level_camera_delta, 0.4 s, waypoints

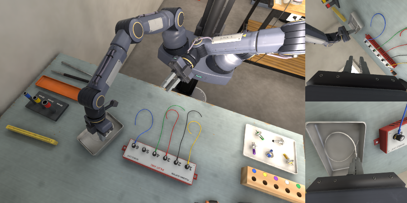R -177 709 212, 2 94 -34, 80 -22 -56, 0. L 89 556 382, -62 33 -71, 66 70 -25, 20. Camera 1623, 5 87 49, 100 -6 0

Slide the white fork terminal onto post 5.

R565366530489486472501 L500500500
